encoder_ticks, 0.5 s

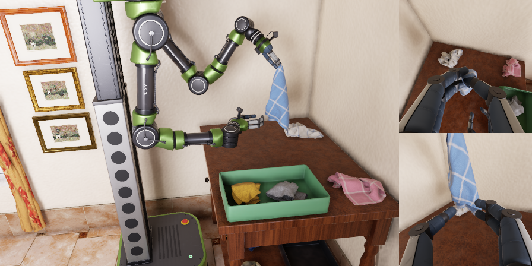R joints -2 -16 101 93 -63 -6, 526 -51 981, 91 43 0, 43 -91 0, 34, tips 0 -26 146, 12 25 147, -12 25 147. L joints -16 30 117 27 -98 111, 646 34 1203, 62 3 -79, 6 -100 1, 0, tips 0 3 144, 12 -3 147, -12 -1 146. Torso joints 679. Base. Camera 90 -1291 1542, 12 89 -43, 99 -15 -5
2021,1869,3193,3101,1332,1983,34,0,-26,146,12,25,147,-12,25,147,1863,2385,3379,2355,937,3313,0,0,3,144,12,-3,147,-12,-1,146,679,0,0,2048

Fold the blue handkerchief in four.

1963,1861,3205,3136,1441,1949,34,0,-26,146,12,25,147,-12,25,147,1840,2377,3376,2291,1017,3414,0,0,-26,124,12,23,131,-12,22,131,679,0,0,2048
